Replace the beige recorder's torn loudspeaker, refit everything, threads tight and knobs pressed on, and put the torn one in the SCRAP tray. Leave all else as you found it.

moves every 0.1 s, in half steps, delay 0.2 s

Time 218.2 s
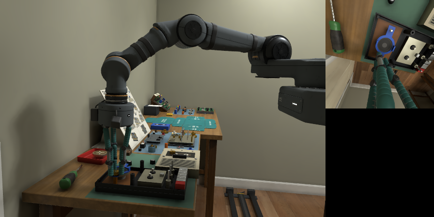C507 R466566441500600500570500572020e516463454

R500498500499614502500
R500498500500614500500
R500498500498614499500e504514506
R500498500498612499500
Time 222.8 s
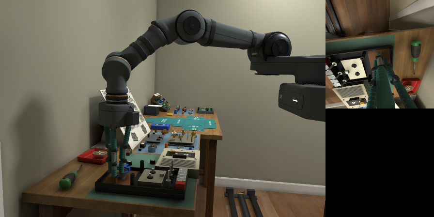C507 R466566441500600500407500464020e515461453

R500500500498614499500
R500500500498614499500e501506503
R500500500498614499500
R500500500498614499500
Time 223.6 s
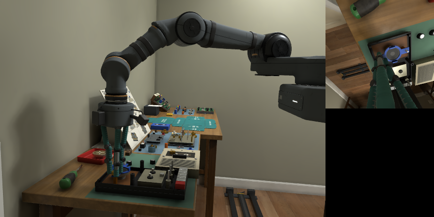C507 R466566441500600500480500598020e515462453

R500500500500614500500
R500500500500614500500e506506502
R500500500497614501500
R500500500497616501500
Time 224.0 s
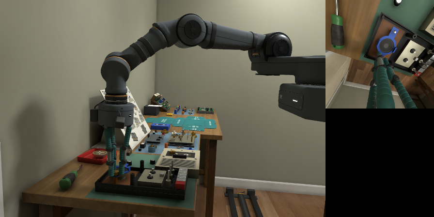C507 R466566441500600500569499572020e516464454

R500500500500616500500
R500500500500616500500e506512502
R500500500498618499500
R500500500498618499500
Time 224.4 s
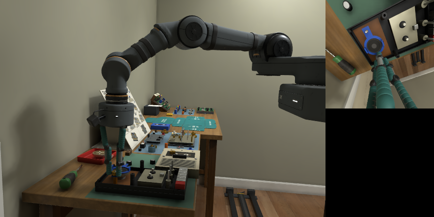C507 R466566441500600500600500506021e516464454

R500500500500616500500
R500500500500608500500
R500500500500568500500
R500500500500526500500
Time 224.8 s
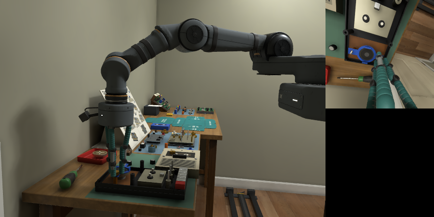C507 R466566441500600500569500428021e517466455

hold
hold
R500500500500502500512
hold
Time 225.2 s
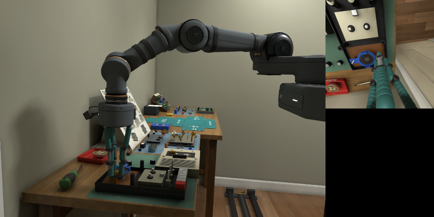C507 R466566441500600500545500411020e517466455

hold
hold
hold
hold
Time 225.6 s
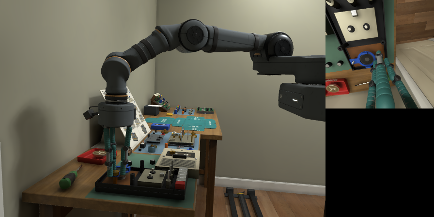C507 R466566441500600500544500410032e517466455

R500480500
R504458506500494500500
R522444532500470500500
R541444562500444500500e540448549
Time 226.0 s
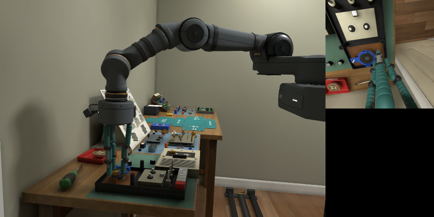C507 R466563441500600500544500410032e517465455

R556468586500422500500
R564498598501406498500
R567512601501402498500
R567512601501402498500
